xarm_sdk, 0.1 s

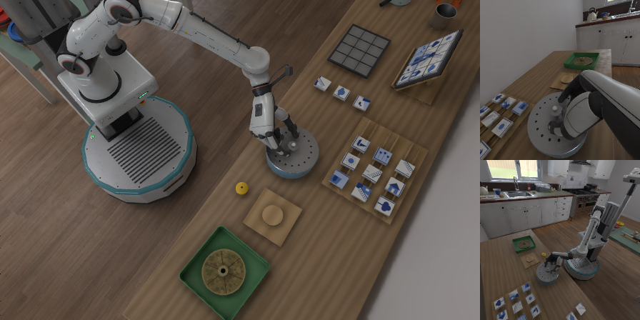R 777 340 97, 66 25 -71, 37 -93 1, 36, tips 21 26 177, 22 104 178, 9 62 104, -14 57 89, -31 56 83. Camera 1050 -104 1092, -32 25 -91, 68 74 -3
arm.set_servo_cartesian([777.2, 340.1, 97.3, 179.6, -44.6, 21.8])
arm.set_gripper_position(221)
arm.move_thumb(20.8, 26.0, 176.6)
arm.move_index(21.6, 103.9, 178.3)
arm.move_middle(8.7, 61.6, 104.1)
arm.move_ring(-13.9, 57.3, 89.2)
arm.move_little(-30.6, 55.6, 82.7)

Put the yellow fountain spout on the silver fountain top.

arm.set_servo_cartesian([775.1, 330.4, 122.8, 179.5, -44.6, 20.6])
arm.set_gripper_position(243)
arm.move_thumb(21.4, 24.7, 176.6)
arm.move_index(21.4, 106.6, 178.2)
arm.move_middle(8.6, 61.7, 104.6)
arm.move_ring(-13.9, 57.3, 92.1)
arm.move_little(-29.8, 55.6, 84.2)
